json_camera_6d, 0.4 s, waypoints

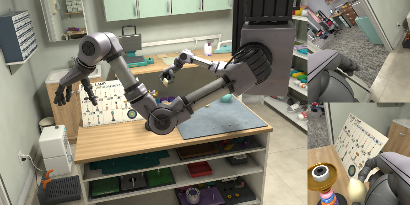R 76 -119 1799, -17 98 -3, -80 -13 58, 16, tips 16 24 108, 23 65 110, 5 44 66, -12 42 58, -28 39 53. L -256 -5 961, 8 91 40, 94 7 -34, 96, tips 15 12 123, 26 -105 124, 5 -106 125, -16 -106 122, -40 -102 103. Base. Camera 901, -8 -91 -41
{"right": {"position": [0.076, -0.119, 1.799], "rotation": [-0.569, -0.121, -0.813, -0.804, -0.127, 0.582], "gripper": 0.016, "thumb": [0.016, 0.024, 0.108], "index": [0.023, 0.065, 0.110], "middle": [0.005, 0.044, 0.066], "ring": [-0.012, 0.042, 0.058], "little": [-0.028, 0.039, 0.053]}, "left": {"position": [-0.256, -0.005, 0.961], "rotation": [0.336, -0.405, 0.850, 0.939, 0.072, -0.337], "gripper": 0.096, "thumb": [0.015, 0.012, 0.123], "index": [0.026, -0.105, 0.124], "middle": [0.005, -0.106, 0.125], "ring": [-0.016, -0.106, 0.122], "little": [-0.040, -0.102, 0.103]}, "base": [0.000, 0.000, 0.000]}

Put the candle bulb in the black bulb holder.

{"right": {"position": [0.003, -0.135, 1.776], "rotation": [-0.417, -0.398, -0.817, -0.881, -0.047, 0.472], "gripper": 0.001, "thumb": [0.016, 0.028, 0.107], "index": [0.022, 0.058, 0.107], "middle": [0.005, 0.045, 0.063], "ring": [-0.012, 0.043, 0.056], "little": [-0.028, 0.040, 0.051]}, "left": {"position": [-0.256, -0.005, 0.961], "rotation": [0.336, -0.407, 0.849, 0.939, 0.072, -0.337], "gripper": 0.096, "thumb": [0.015, 0.012, 0.123], "index": [0.026, -0.105, 0.124], "middle": [0.005, -0.106, 0.125], "ring": [-0.016, -0.106, 0.122], "little": [-0.040, -0.102, 0.103]}, "base": [0.000, 0.000, 0.000]}
